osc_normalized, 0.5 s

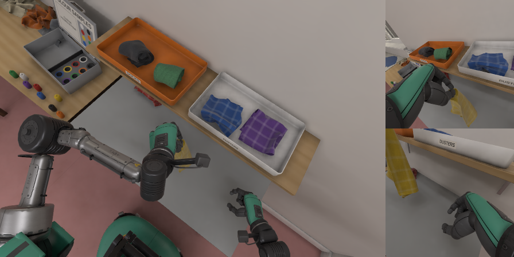R 507 -147 204, -4 48 -88, 93 34 14, 16, tips 15 25 124, 15 68 125, 6 43 74, -10 40 66, -22 39 59. L 510 105 400, 37 -16 -91, -66 -74 -14, 0, tips 15 -40 123, 16 -55 124, 7 -45 63, -10 -43 56, -22 -42 51. Base. Camera 322 3 978, 38 15 -91, 58 -81 11

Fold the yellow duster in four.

[0.000, 0.000, 0.000, 0.000, 0.000, 0.000, 0.67, 0.000, 0.000, 0.000, 0.000, 0.000, 0.000, 0.000, 0.000, 0.000, 0.000, 0.000, 0.000, 0.000, 0.000, 0.000, 0.040, 0.005, -0.003, -0.029, -0.078, 0.489, 1.00, 0.000, 0.000, 0.000, 0.000, 0.000, 0.000, 0.000, 0.000, 0.000, 0.000, 0.000, 0.000, 0.000, 0.000, 0.000, 0.000, 0.000, 0.000]
